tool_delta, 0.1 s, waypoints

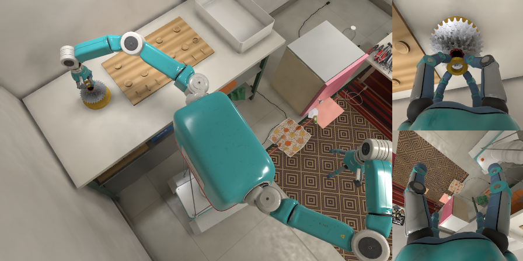R 552 1050 268, 0 100 0, -49 0 87, 126, tips 0 -73 123, 72 0 123, 0 72 123, -72 0 123. L -561 1194 738, -1 100 -1, -39 -1 -92, 36, tips 0 23 123, 25 0 123, 0 -26 123, -24 0 123. Base. Camera 1332, -1 93 37, 100 1 0

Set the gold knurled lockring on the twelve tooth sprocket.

R500500500500500500500r500500500 L500500502500500500486t500494498i493500498m500508497r508500497 B499500500
